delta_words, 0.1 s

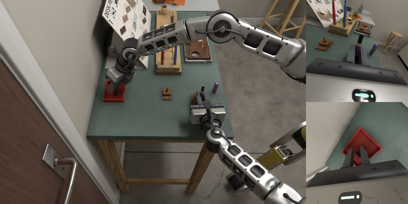R -164 674 566, -42 91 -4, 57 30 77, 20. L 171 645 508, -6 17 98, 100 0 6, 13. Base. Camera 1553, -1 80 59, 100 1 0

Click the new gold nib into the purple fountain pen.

R right 0 tipaway 0 L right 0 tipaway 0 close 12 B500500500
